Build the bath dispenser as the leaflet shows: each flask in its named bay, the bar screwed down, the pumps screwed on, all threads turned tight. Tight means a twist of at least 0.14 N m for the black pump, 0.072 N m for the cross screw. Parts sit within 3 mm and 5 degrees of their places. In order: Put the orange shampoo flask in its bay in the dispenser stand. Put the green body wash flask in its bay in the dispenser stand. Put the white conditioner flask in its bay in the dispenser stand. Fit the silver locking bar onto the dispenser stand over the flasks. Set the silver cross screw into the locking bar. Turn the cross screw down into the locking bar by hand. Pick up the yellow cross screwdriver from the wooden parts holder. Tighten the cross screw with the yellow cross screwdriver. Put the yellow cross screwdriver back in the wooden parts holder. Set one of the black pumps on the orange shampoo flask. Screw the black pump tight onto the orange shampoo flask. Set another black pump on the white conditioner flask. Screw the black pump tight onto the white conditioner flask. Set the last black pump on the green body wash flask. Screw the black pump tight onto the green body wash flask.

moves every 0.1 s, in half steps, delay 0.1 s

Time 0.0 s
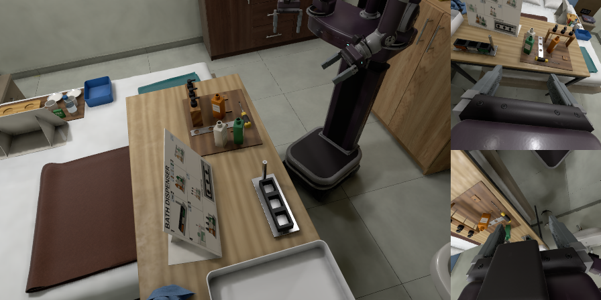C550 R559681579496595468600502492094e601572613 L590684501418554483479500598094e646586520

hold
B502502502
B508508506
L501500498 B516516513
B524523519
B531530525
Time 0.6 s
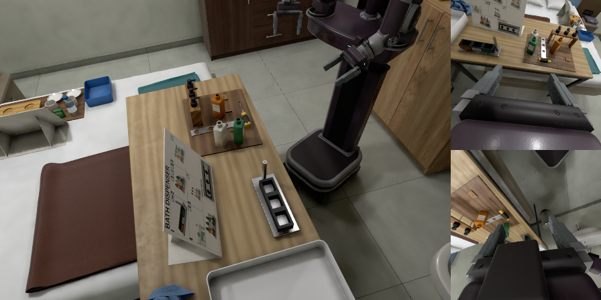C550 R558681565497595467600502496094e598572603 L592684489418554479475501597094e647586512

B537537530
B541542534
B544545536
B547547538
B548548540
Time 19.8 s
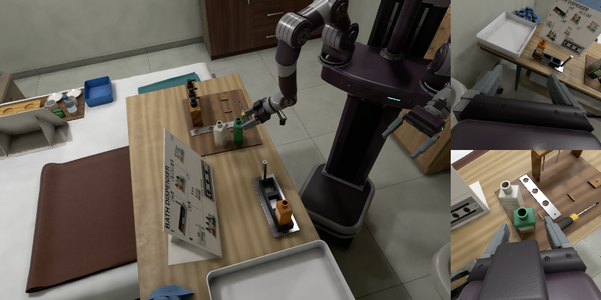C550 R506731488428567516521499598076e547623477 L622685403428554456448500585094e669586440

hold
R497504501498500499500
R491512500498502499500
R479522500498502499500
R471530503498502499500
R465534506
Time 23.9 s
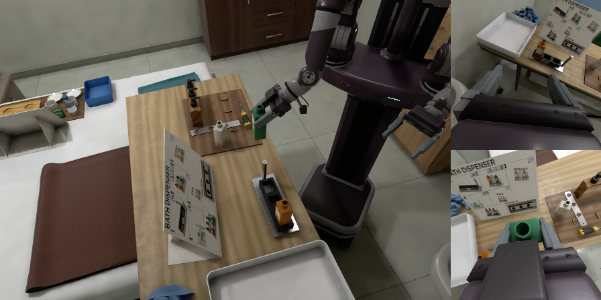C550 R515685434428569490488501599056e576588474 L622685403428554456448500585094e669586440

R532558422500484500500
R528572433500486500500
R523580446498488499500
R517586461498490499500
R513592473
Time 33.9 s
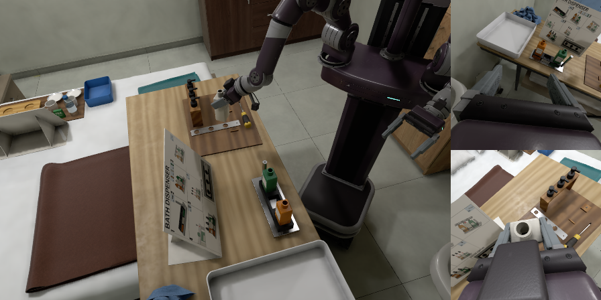C550 R482687474429566526535502594056e556593483 L622685403428554456448500585094e669586440

R547438423500482500500
R552452414500480500500
R554472409500480500500
R557484404500478500500
R558492402500476500500
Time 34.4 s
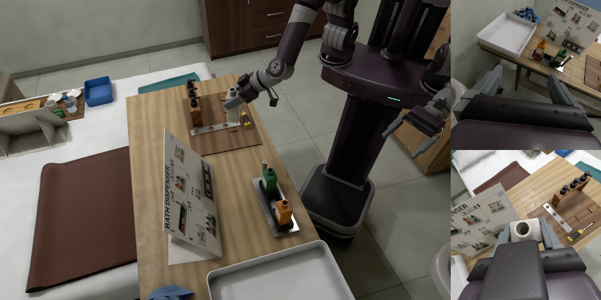C550 R494676454426566514520501598056e569587479 L622685403428554456448500585094e669586440

R559496400500476500500
R558500402500476500500
R559502405498476499500
R558510406498478499500
R556520410500478500500
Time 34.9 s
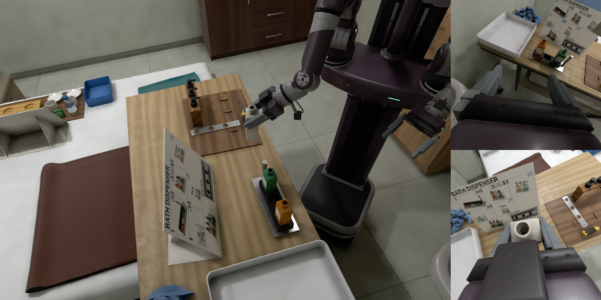C550 R509676428425566499499501600056e576589470 L622685403428554456448500585094e669586440

R553534415500478500500
R550548420498480499500
R545562431498484499500
R537572441500484500500
R529580455499486502500
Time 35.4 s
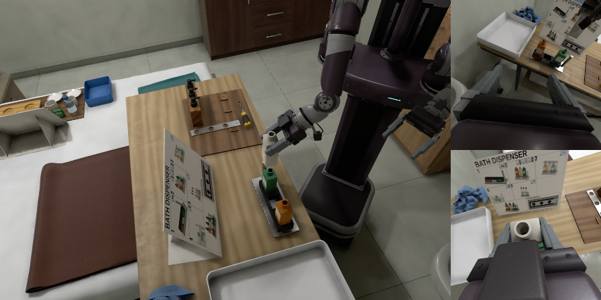C550 R523691405426566486482500598056e580601457 L623685403428554456448500585094e669586441

R524586465497490501500
R518590476498492499500
R511590483
R508590489500496500500
R506586494
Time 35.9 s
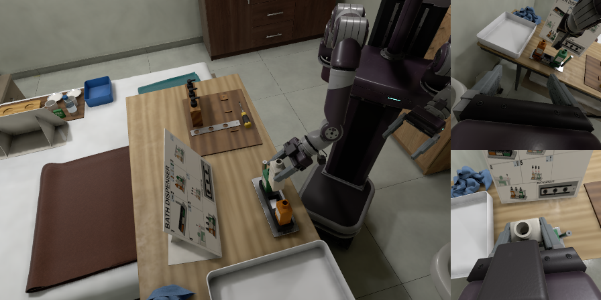C550 R527715399427566482477500597056e580619446 L623685403428554456448500585094e669586441

R505576498
R504564502498498499500
R501544503
R501526503
R501512503
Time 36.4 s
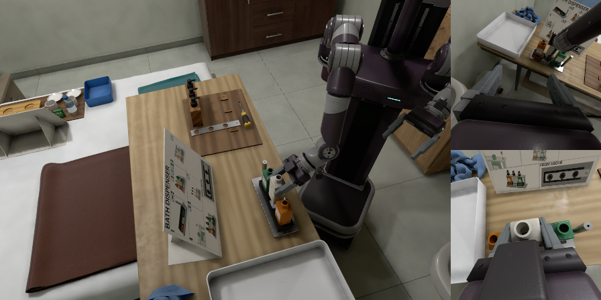C550 R527730398427566481476501597056e579631442 L623685403428554456448500585094e669586441

hold
hold
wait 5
R501500503
R499504502
R499508502
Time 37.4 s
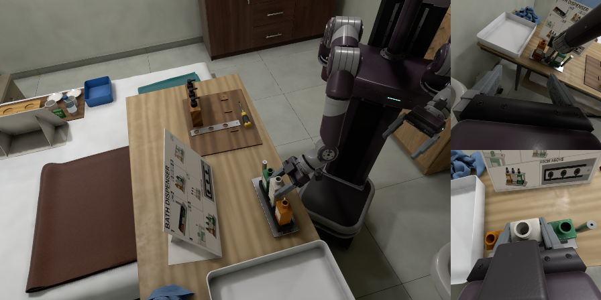C550 R527731398427566481476501597056e579633442 L623685403428554456448500585094e669586441

R499512502
R501518503
R501524503498498499500
R501528503
R499530502
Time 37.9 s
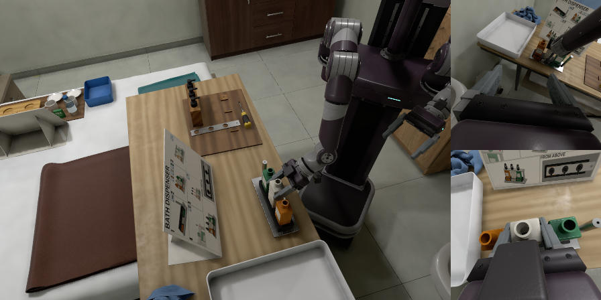C550 R527737398428566480475502597056e578638441 L623685403428554456448500585094e669586441

R501524503
R501514503
R501506503
hold
hold
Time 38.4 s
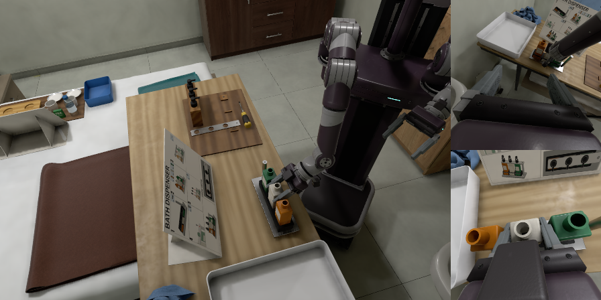C550 R527741398428566480475502597056e578641441 L623685403428554456448500585094e669586441

R501498503500500500510
R501498503500500500504
hold
hold
R504494502
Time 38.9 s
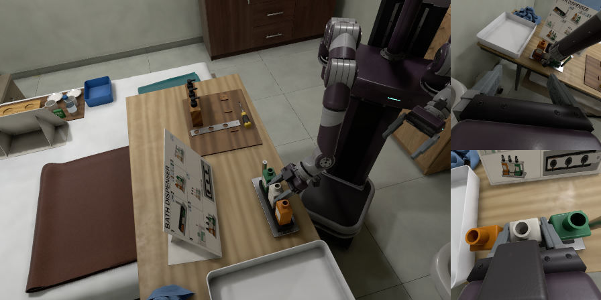C550 R527741398428566480475502597060e578641441 L623685403428554456448500585094e669586441

R511488504
R523478508
R534466512
R541454513
R540446515500500500500
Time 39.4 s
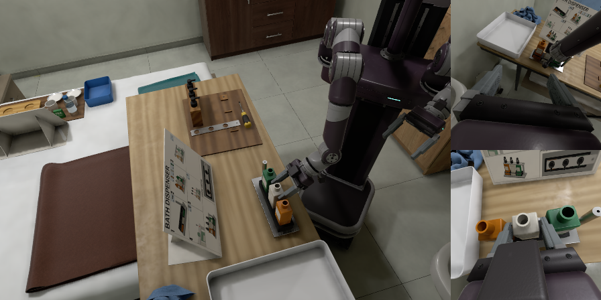C550 R534734400428566480474502597060e583634442 L622685403428554456448500585094e669586441

R514436508499494497496
R470428500499488493500
R435428498500484491500
R417430505501480489500
R413442521504478489500
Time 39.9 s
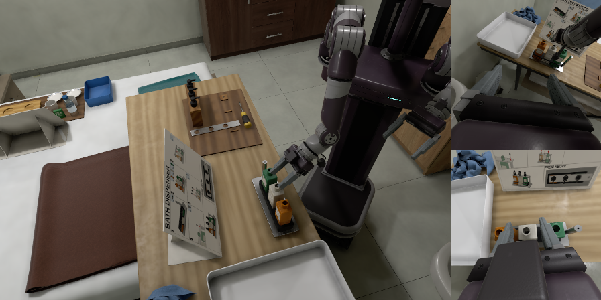C550 R526716400435570471463504593056e576616450 L622685403428554456448500585094e669586440

R410452535506476489500
R413470550508476490500
R417486568512478491500
R425500582515480490500
R435510590517482489500
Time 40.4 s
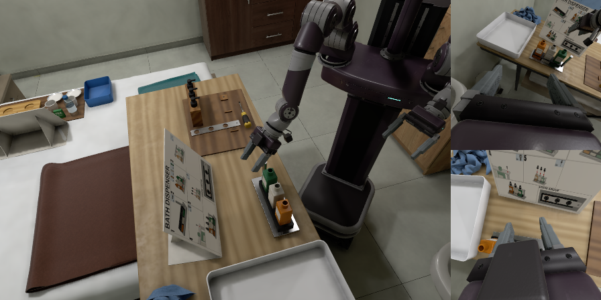C550 R503710415449579465444500583056e558607466 L622685403428554456448500585094e669586440

R444516597518484492500
R455520603518486492500
R462518607520488493500
R470520609520490493500
R476522615520492493500
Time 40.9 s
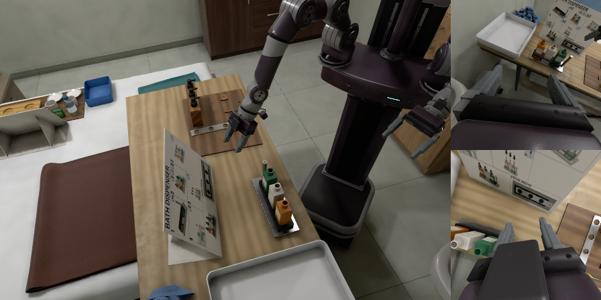C550 R490715442460588474433492574056e547607480 L622685403428554456448500585094e669586440

R480520615519496490500
R486522618517504489500
R490524618514514487500
R497528617510522485500
R504532618507526483500
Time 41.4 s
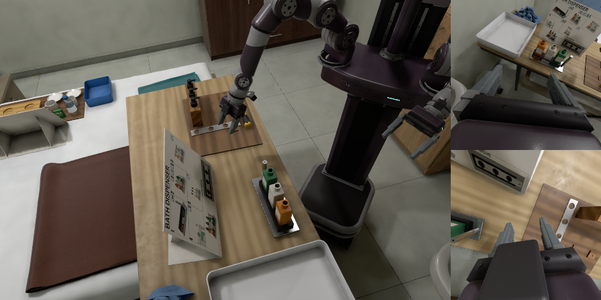C550 R486721472470594487436490577056e536606492 L622685403428554456448500585094e669586440

R512536616507528483500
R517538614505528482500
R524544611505528482500
R526550606503528481500
R531556597503526481500
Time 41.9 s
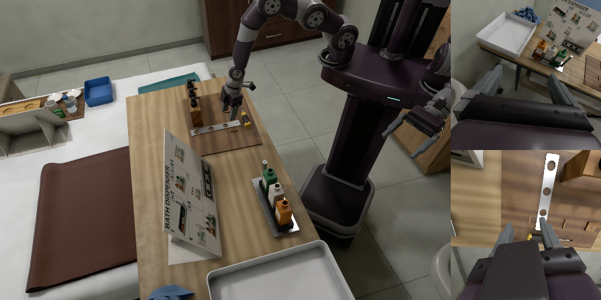C550 R490732502484599497456496589056e528612507 L622685404428554456448500585094e669586440

R535562590502526483500
R538564580501524485500
R537564570501522487500
R534556555501518489500
R524540536501512494500
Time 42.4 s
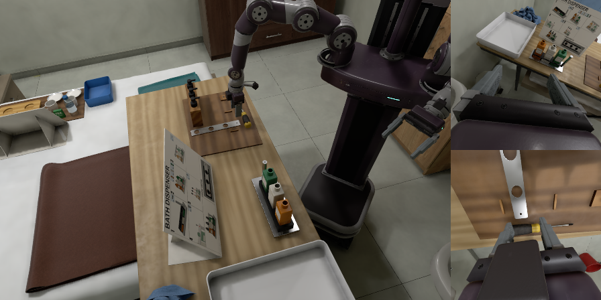C550 R499749523499600499474501597056e523626521 L622684404428554456448500585094e669586440

R513522518502508496500
R507508508501504498500
hold
hold
hold
hold
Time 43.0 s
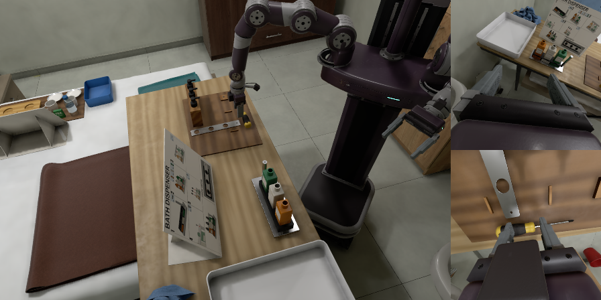C550 R500752525500600499478501597056e522628523 L622685404428554456448500585094e669586440

hold
R504496497
hold
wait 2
B504498500
B514492500
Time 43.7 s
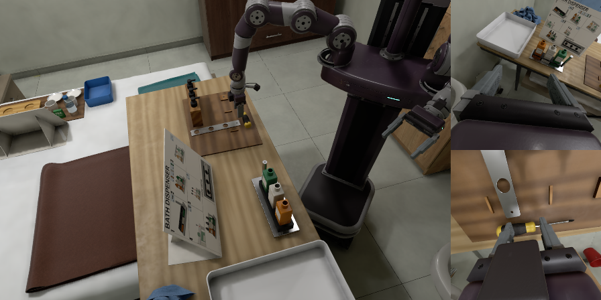C550 R500752525500600499478501597056e521628522 L622684404428554456448500585094e668586440

R499500497 B527484500
B538478500
B546474499
B546474499
B540477500
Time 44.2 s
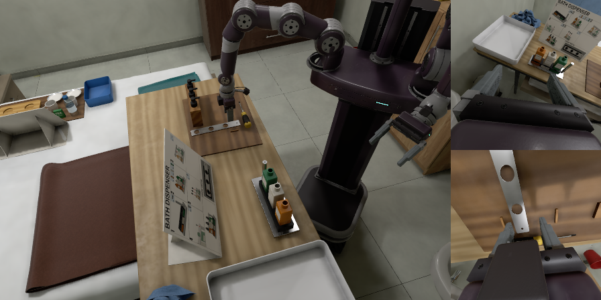C550 R479752514500600500478501598056e501628512 L600685392428554456448500585094e648586429

B529484500
B515492500
hold
hold
hold
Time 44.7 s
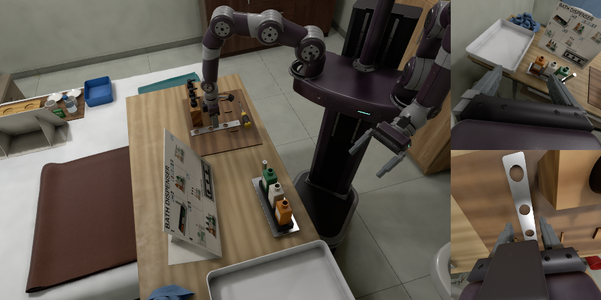C550 R472752510500600499478501598056e493628508 L594684389428554456448500585094e640586426

hold
hold
hold
hold
hold
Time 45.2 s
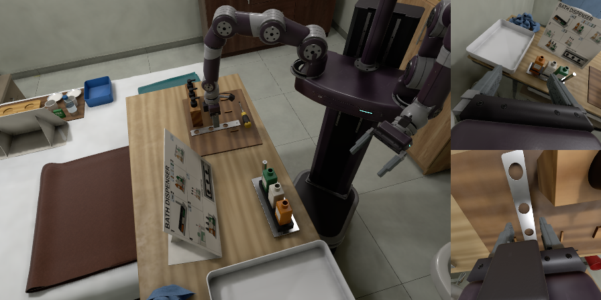C550 R471752510500600499478501598056e493628508 L593685389428554456448500585094e640586425

hold
R504504500
R506512501
R506526501
R506534501502498501500
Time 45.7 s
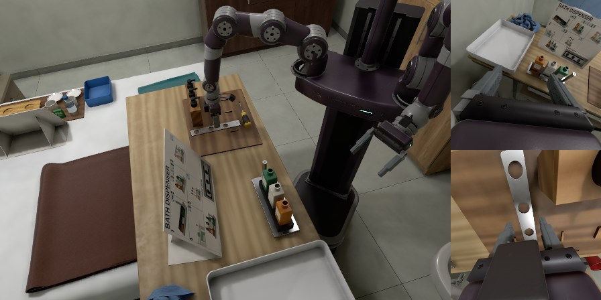C550 R472754510500600499478501598056e493631508 L593685389428554456448500585094e640586425

R504536500
R503532499
R503520499
R502510501
hold
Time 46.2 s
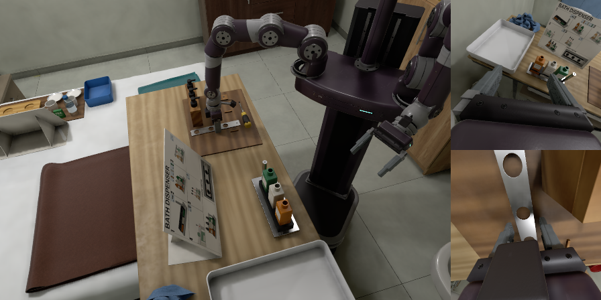C550 R473762510500600500477500597056e491638508 L593685389428554456448500585094e640586425

hold
hold
R503498499499500502460
R503498499499500502460
R502498501500500500462
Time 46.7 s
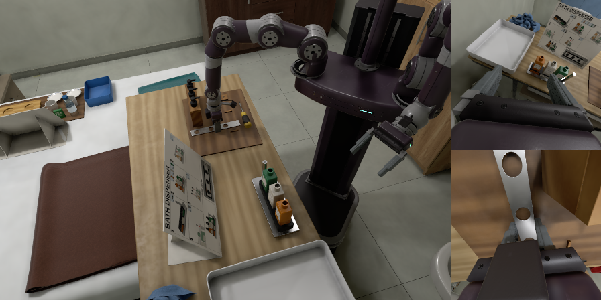C550 R473763510500600500477500597037e491638508 L593685389428554456448500585094e640586425

hold
hold
hold
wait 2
R503488499
R503472499
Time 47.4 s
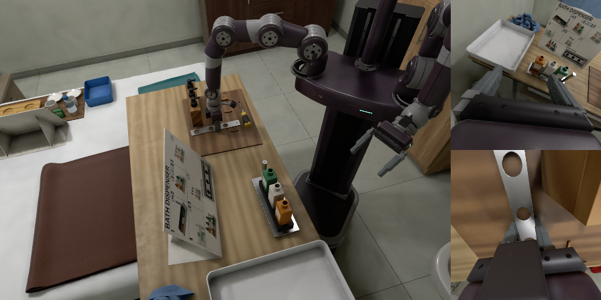C550 R473762510500600500477500597038e491637508 L593685389428554456448500585094e640586425

R504448497
R506426494500498500500
R514416478499490497500
R524414456497482496500
R536426435496472495500
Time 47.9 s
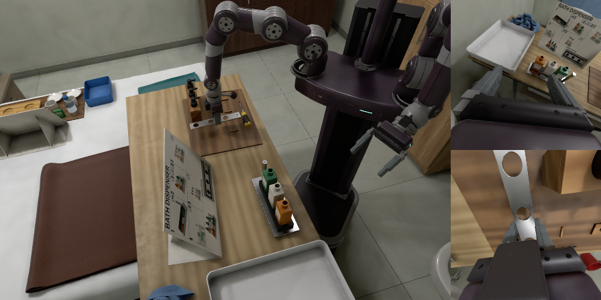C550 R475744506500600499471501596038e496620504 L593685389428554456448500585094e640586425

R544438419497464494500
R552454410497462494500
R555464404495460493500
R556472403495456493500
R556478403495456493500
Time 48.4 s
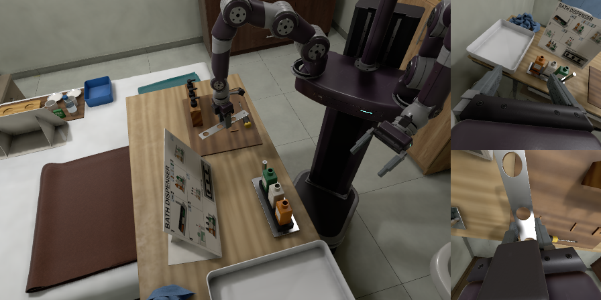C550 R489732479507600498436506576038e504608487 L593685389428554456448500585094e640586425

R557480401495458493500
R557482399495456493500
R555482400495456493500
R555482400493456492500
R557482401493456492500
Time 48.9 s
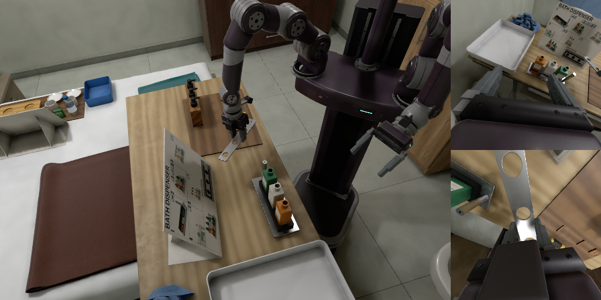C550 R502728455513599498414512549038e514605467 L593685388428554456448500585094e640586425

R557482399495456493500
R556482398495456493500
R555482400493456492500
R557484401493456492500
R556484403495458493500
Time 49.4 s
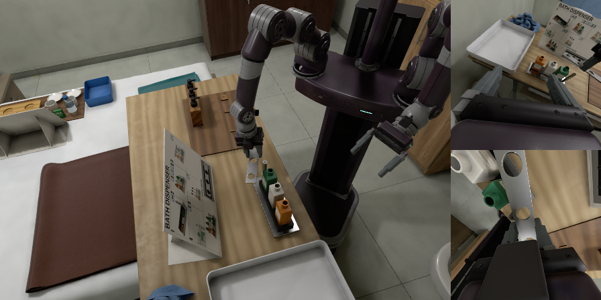C550 R517724428520598501402519510038e526605451 L594685388428554456448500585094e640586426

R552484405495460493500
R549486411495460493500
R543492421494466494500
R535500440496474495500
R520508468497484496500
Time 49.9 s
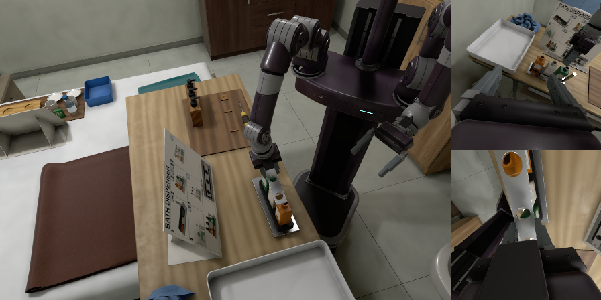C550 R528721407523597505405524478038e535610440 L594685388428554456448500585094e640586426

R508516490
R500510500
R499502502
hold
hold
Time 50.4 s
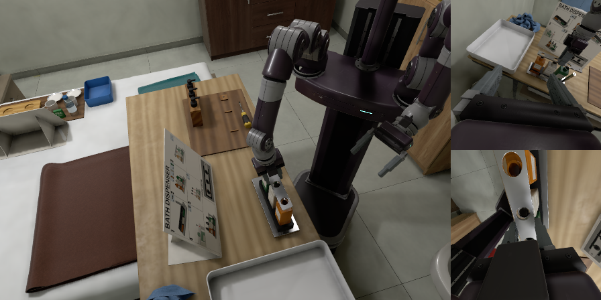C550 R529724405524597505406525475038e535612438 L594685388428554456448500585094e640586426

hold
hold
R501498503
R500498504
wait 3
R501504503499502502500
R501508503
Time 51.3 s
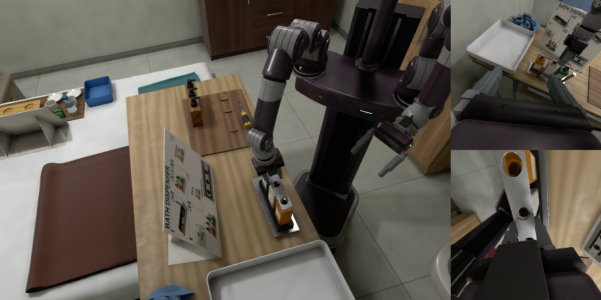C550 R529724405524597505406525476038e535612439 L594685388428554456448500585094e640586425

R501512503
R501512503501500503500
R501510503
R501506503
R503504504
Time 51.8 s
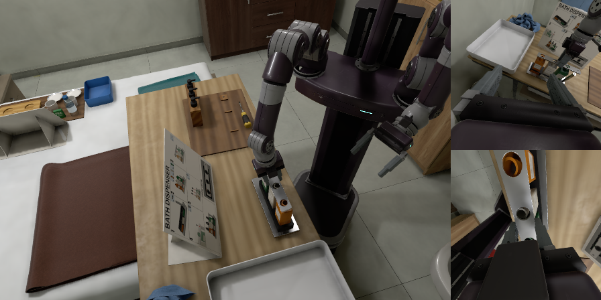C550 R529727406523597505406523476038e535614438 L594685388428554456448500585094e640586425

R505506503
R505506503
R507506504500500504500
R505508503496500516500
R504510502494500524500
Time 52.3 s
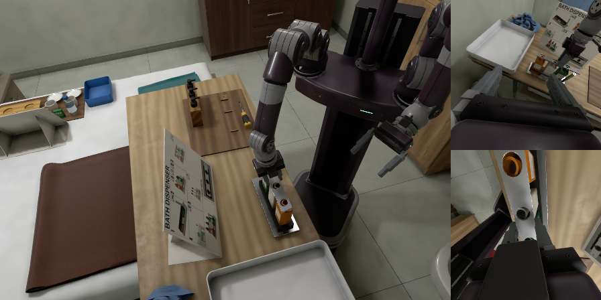C550 R529727406517598504405518476038e537613438 L594685389428554456448500585094e640586425

R504512502496500516500
R501512503500500504500
R499516502
R499522502
R502526501
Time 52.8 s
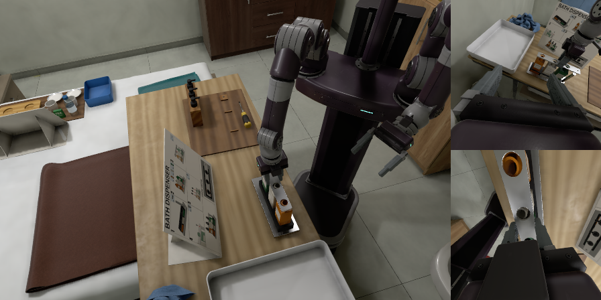C550 R529727406511599502404511476038e539612437 L594684389428554456448500585094e640586425

R502528501
R502528501497500510500
R502530501495500518500
R502526501495500518500
R504524502497500510500
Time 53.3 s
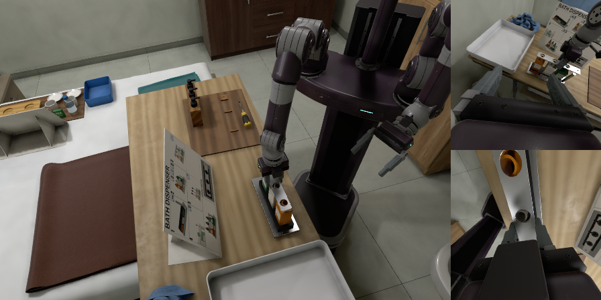C550 R529730406501600499403501476038e541612436 L594684389428554456448500585094e640586425

R504520502500500504500
hold
R504516502
hold
hold
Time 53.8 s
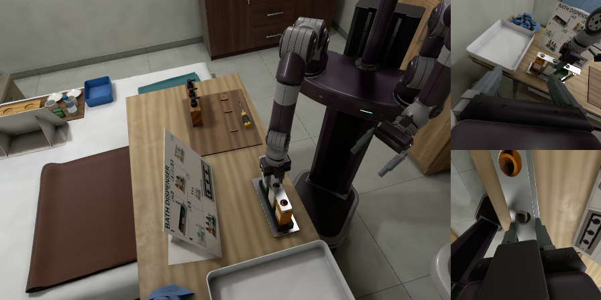C550 R529731406499600498403499476037e542612436 L594684389428554456448500585094e640586425

R504512502
R503508504
R503502504
R504498502
R505496498
R506496497500498500500
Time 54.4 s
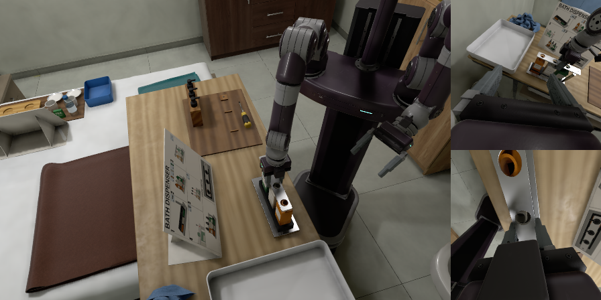C550 R529731405500600499403499476037e543612436 L594685388428554456448500585094e640586426

R506496497
R505498498499500502510
R504500500499500502508
hold
hold
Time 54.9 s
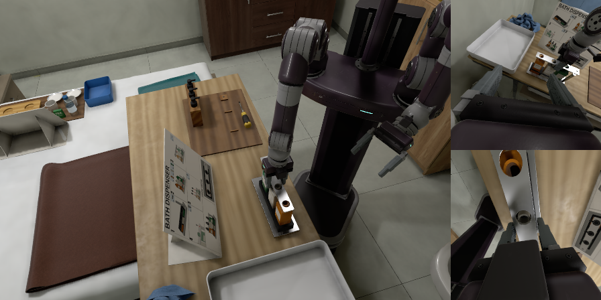C550 R531731404499600498403498475045e544612436 L594685388428554456448500585094e640586426

R499498502
R499490502501500498500
R501484503
R501482503501500498500
R501482503502500496500
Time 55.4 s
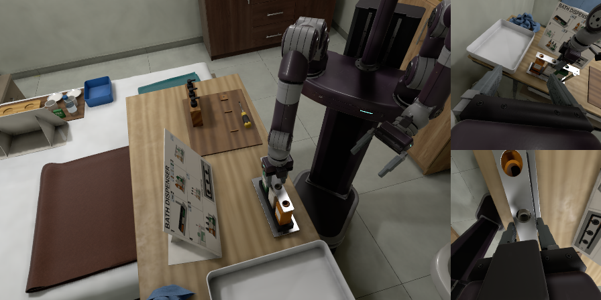C550 R531728405500600499403500475045e544610437 L594685388428554456448500585094e640586426

R501488503
R500496500500500500500
hold
R501498503
hold
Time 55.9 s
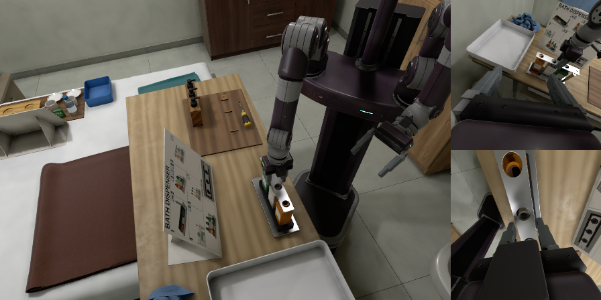C550 R531727405501600500403501476045e544609437 L594685388428554456448500585094e640586425

R501498503500500500460
R501500503500500500460
R501500503500500500463
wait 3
R499494502
R499488502502500496500
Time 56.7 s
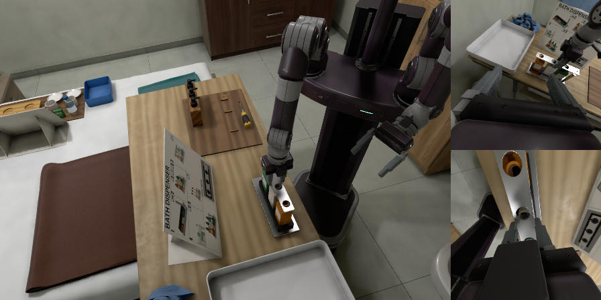C550 R531727405501600500403501476037e544609437 L594685388428554456448500585094e640586425

R497486505503500486500
R496486507506500476500
R495488509506500472500
R495488509506502472500
R496492507504502480500
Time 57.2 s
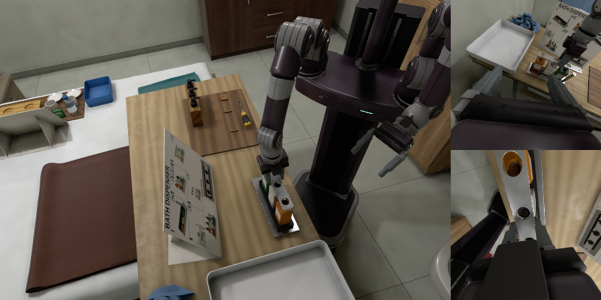C550 R530724406521598505405522476037e537611439 L594685388428554456448500585094e640586425

R498498504501500489500
hold
hold
hold
hold
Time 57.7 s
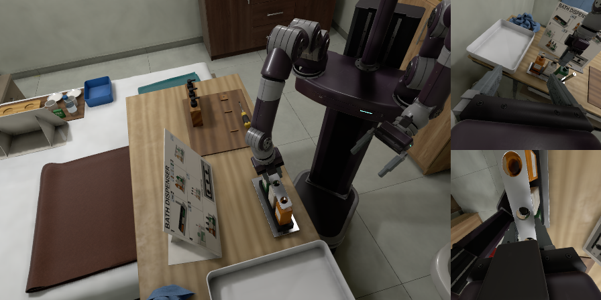C550 R529724406526597505406526476037e535612439 L594685388428554456448500585094e640586426

hold
R502502501
R504506502501500503500
R504510502
R504510502499500502500
R501506503
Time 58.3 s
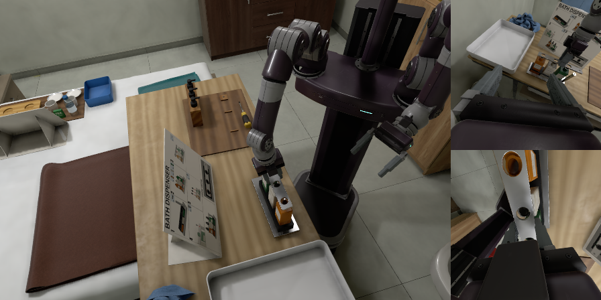C550 R530726406524597506406525476037e535614438 L594685388428554456448500585094e640586426

R501504503
R503502504
R505500503
R505498503499500502500
R505498503499500506500
